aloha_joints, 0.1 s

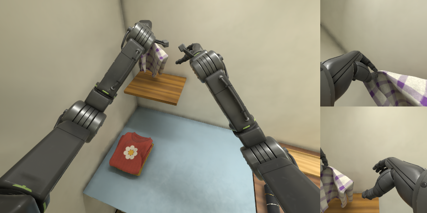R joints 53 12 -36 95 2 -66 86, 688 -35 538, 61 55 -57, 79 -53 32, 67, tips 13 0 104, 17 80 105, 3 79 105, -11 80 102, -23 80 90. L joints 66 9 -35 73 -6 -61 40, 768 116 573, 66 8 -74, -74 -8 -67, 0, tips 9 -34 104, 14 -46 104, 5 -37 54, -8 -36 48, -19 -35 43. Torso joints 939. Base. Camera 136 7 810, 69 6 -72, 9 -100 0
[1.148, 0.154, -0.605, 1.277, -0.112, -1.068, 0.700, 0.00, 0.009, -0.034, 0.104, 0.014, -0.046, 0.104, 0.005, -0.037, 0.054, -0.008, -0.036, 0.048, -0.019, -0.035, 0.043, 0.927, 0.215, -0.635, 1.666, 0.042, -1.158, 1.506, 0.83, 0.013, 0.000, 0.104, 0.017, 0.080, 0.105, 0.003, 0.079, 0.105, -0.011, 0.080, 0.102, -0.023, 0.080, 0.090, 0.939, 0.000, 0.000, 0.000]

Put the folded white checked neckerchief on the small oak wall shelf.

[1.148, 0.154, -0.605, 1.276, -0.112, -1.068, 0.700, 0.00, 0.013, -0.039, 0.102, 0.015, -0.040, 0.102, 0.005, -0.037, 0.054, -0.008, -0.035, 0.047, -0.018, -0.034, 0.043, 0.854, 0.210, -0.644, 1.677, -0.062, -1.027, 1.606, 0.74, 0.013, 0.005, 0.104, 0.017, 0.077, 0.105, 0.003, 0.078, 0.105, -0.011, 0.079, 0.102, -0.023, 0.079, 0.090, 0.939, 0.000, 0.000, 0.000]
